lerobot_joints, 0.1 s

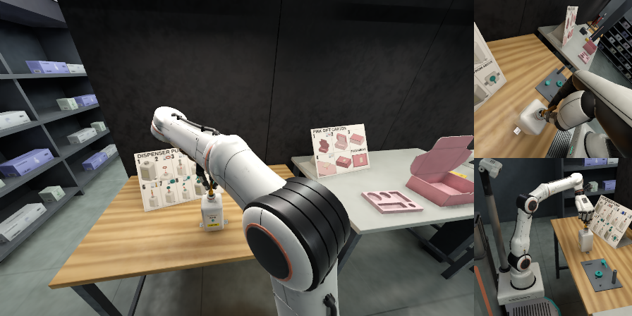R joints -32 11 80 -73 124 64, 545 171 970, -2 9 -100, 21 -97 -9, 0, tips 23 50 176, 23 77 178, 9 64 89, -15 61 79, -31 59 72. Torso joints 280. Base. Camera 31 144 1374, 87 -13 -48, -14 -99 0
{"j1.pos": -31.7, "j2.pos": 11.1, "j3.pos": 79.7, "j4.pos": -73.1, "j5.pos": 123.5, "j6.pos": 64.1, "grip.pos": 0, "thumb_x.pos": 23.2, "thumb_y.pos": 50.4, "thumb_z.pos": 176.3, "index_x.pos": 23.0, "index_y.pos": 77.4, "index_z.pos": 178.4, "middle_x.pos": 9.2, "middle_y.pos": 64.1, "middle_z.pos": 88.9, "ring_x.pos": -14.7, "ring_y.pos": 61.3, "ring_z.pos": 79.4, "little_x.pos": -31.2, "little_y.pos": 59.4, "little_z.pos": 72.1, "t1.pos": 280.0, "forward.pos": 0.0, "left.pos": 0.0, "turn_left.pos": 0.0}

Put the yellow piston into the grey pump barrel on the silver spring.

{"j1.pos": -28.5, "j2.pos": 9.5, "j3.pos": 82.1, "j4.pos": -64.6, "j5.pos": 117.2, "j6.pos": 66.1, "grip.pos": 0, "thumb_x.pos": 23.2, "thumb_y.pos": 63.4, "thumb_z.pos": 172.3, "index_x.pos": 25.0, "index_y.pos": 64.4, "index_z.pos": 173.4, "middle_x.pos": 9.2, "middle_y.pos": 64.1, "middle_z.pos": 88.8, "ring_x.pos": -15.0, "ring_y.pos": 61.8, "ring_z.pos": 79.0, "little_x.pos": -30.3, "little_y.pos": 58.9, "little_z.pos": 72.6, "t1.pos": 280.0, "forward.pos": 0.0, "left.pos": -0.1, "turn_left.pos": 0.0}
